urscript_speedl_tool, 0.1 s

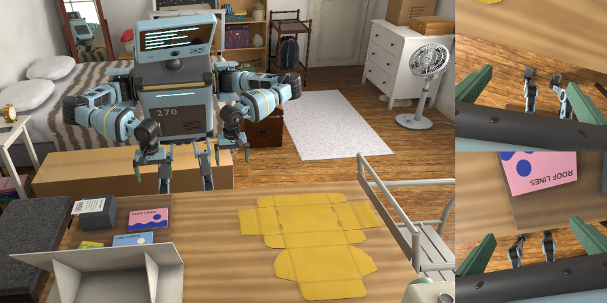R -308 819 1118, 0 100 0, -99 0 -13, 110. L -5 824 1227, 0 100 0, -99 0 -13, 110. Base. Camera 1767, -2 54 84, 100 3 0

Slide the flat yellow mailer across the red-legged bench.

speedl(in_tool([0.000, 0.000, 0.000, 0.00, 0.00, 0.00]), a=5) # right
rq_move(0) # right
speedl(in_tool([0.000, 0.000, 0.000, 0.00, 0.00, 0.00]), a=5) # left
rq_move(0) # left
set_base([-0.009, 0.170, -0.03])
